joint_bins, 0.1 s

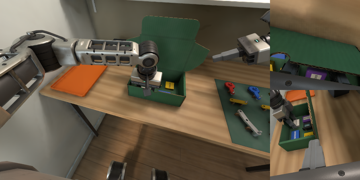R joints 88 59 -88 72 -35 73 -78, 528 -241 162, 10 84 -53, 99 -12 0, 0. L joints 84 19 -92 98 74 -84 74, 444 16 18, 17 -2 -98, 12 99 0, 49. Torso joints 321. Base. Head 9 49. Camera 117 12 392, 65 11 -75, 16 -99 0

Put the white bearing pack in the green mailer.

128 128 128 128 128 128 128 0 128 128 128 128 128 128 128 146 128 128 128 128 128 128
